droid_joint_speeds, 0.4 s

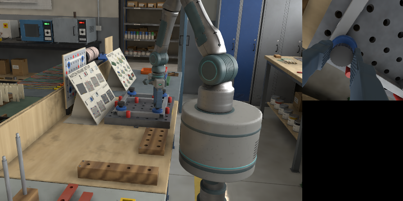R joints 25 28 135 1 16 118, 376 -157 102, 1 0 -100, 59 -81 1, 38. Torso joints 254. Base. Camera -217 1200 598, 40 -86 -31, -90 -43 2

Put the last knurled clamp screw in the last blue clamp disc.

[0.04, -0.01, 0.03, -0.03, -0.01, 1.12, 0.69, 0.000, 0.000, 0.000, 0.000]
